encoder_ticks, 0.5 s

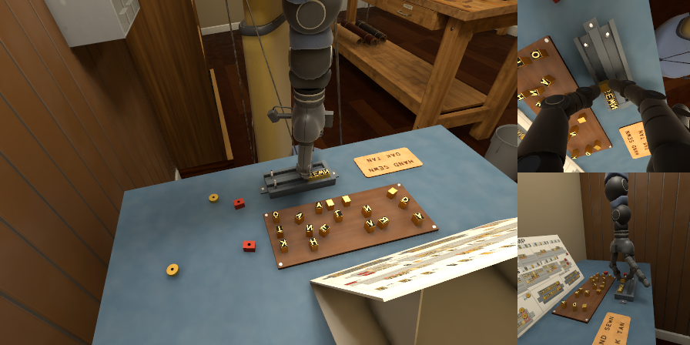R joints -10 109 -61 122 -18 -13 6, 226 -684 70, 0 0 -100, -14 99 0, 65, tips 0 -17 177, 15 15 178, -15 125 157. Torso joints 885. Base. Camera 353 -1179 528, -34 65 -68, 92 38 -10
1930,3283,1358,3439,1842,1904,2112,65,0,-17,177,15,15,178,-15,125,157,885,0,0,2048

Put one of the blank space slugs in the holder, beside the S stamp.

1927,3271,1358,3427,1847,1906,2087,50,0,-10,175,15,4,173,-15,127,155,885,0,0,2048
